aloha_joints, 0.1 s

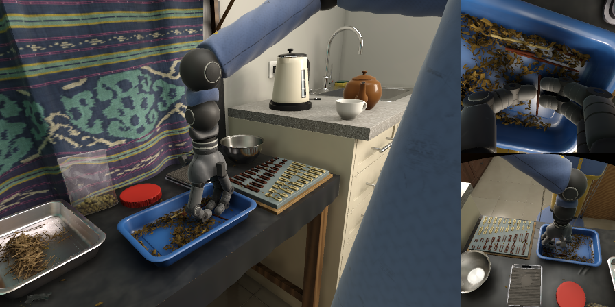R joints 105 10 -117 114 -63 4 -105, 600 79 5, 0 -1 -100, 45 -89 1, 4, tips 0 -14 158, 15 12 160, -15 12 160. Torso joints 566. Base. Camera 49 311 385, 83 -45 -34, -49 -87 -4
[1.834, 0.168, -2.038, 1.991, -1.097, 0.067, -1.831, 0.03, 0.000, -0.014, 0.158, 0.015, 0.012, 0.160, -0.015, 0.012, 0.160, 0.566, 0.000, 0.000, 0.000]

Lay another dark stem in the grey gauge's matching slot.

[1.833, 0.168, -2.039, 1.992, -1.096, 0.065, -1.831, 0.02, 0.000, -0.012, 0.158, 0.015, 0.011, 0.160, -0.015, 0.011, 0.160, 0.566, 0.000, 0.000, 0.000]
